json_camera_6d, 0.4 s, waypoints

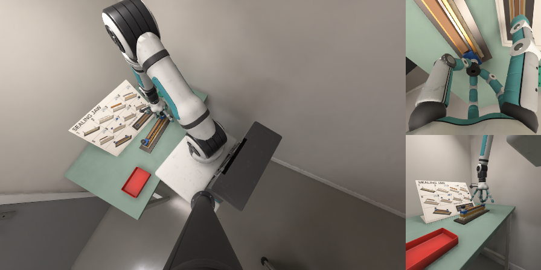R -289 -154 949, 0 36 93, 34 -88 34, 24, tips 0 -20 145, 95 -31 142, 12 16 146, -11 16 146, -97 -31 141. Base. Camera 927, 0 -36 -93
{"arm": {"position": [-0.289, -0.154, 0.949], "rotation": [-0.939, -0.322, 0.124, 0.345, -0.877, 0.335], "gripper": 0.024, "thumb": [0.000, -0.020, 0.145], "index": [0.095, -0.031, 0.142], "middle": [0.012, 0.016, 0.146], "ring": [-0.011, 0.016, 0.146], "little": [-0.097, -0.031, 0.141]}, "base": [0.000, 0.000, 0.000]}

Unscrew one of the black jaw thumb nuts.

{"arm": {"position": [-0.288, -0.153, 0.949], "rotation": [-0.877, 0.448, -0.173, -0.481, -0.818, 0.316], "gripper": 0.009, "thumb": [0.000, -0.014, 0.142], "index": [0.089, -0.029, 0.145], "middle": [0.007, 0.010, 0.142], "ring": [-0.008, 0.011, 0.143], "little": [-0.093, -0.030, 0.144]}, "base": [0.000, 0.000, 0.000]}
